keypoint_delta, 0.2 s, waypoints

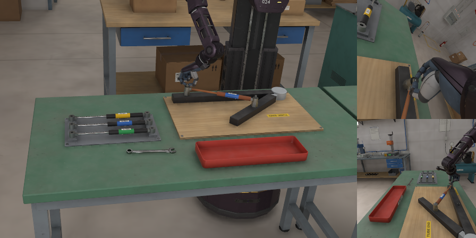R 84 775 1700, -1 100 0, -90 -1 44, 3, tips 15 28 89, 16 50 91, 6 37 58, -8 33 52, -17 33 47. Base. Camera 843, 3 48 88, 100 -6 0

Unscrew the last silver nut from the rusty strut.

R497501500500499513505499489t501506497i501491496m500500497r500500499l500500498 B500500500
